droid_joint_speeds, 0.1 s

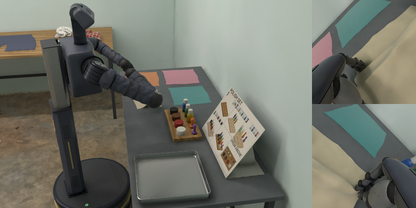R joints 59 22 -88 120 24 -104 99, 429 -25 54, 0 -1 -100, 99 -16 0, 0, tips 13 39 123, 24 46 124, 5 53 123, -10 43 56, -22 42 51. L joints 57 59 -88 123 28 -55 60, 453 174 16, 1 0 -100, -93 36 -1, 93, tips 16 7 124, 24 -103 125, 6 -100 126, -10 -40 66, -21 -39 59. Torso joints 668. Base. Camera -227 -1709 1070, 33 80 -50, 92 -39 -1

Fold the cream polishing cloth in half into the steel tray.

[0.00, 0.00, 0.00, 0.00, 0.00, 0.00, 0.00, 1.00, 0.000, 0.000, 0.000, 0.000, 0.000, 0.000, 0.000, 0.000, 0.000, 0.000, 0.000, 0.000, 0.000, 0.000, 0.000, 0.00, 0.01, 0.02, 0.01, -0.04, 0.01, 0.02, 0.09, 0.000, 0.000, 0.000, -0.001, 0.020, 0.000, -0.001, -0.013, -0.012, 0.000, 0.000, 0.000, 0.000, 0.000, 0.000, 0.000, 0.000, 0.000, 0.00]
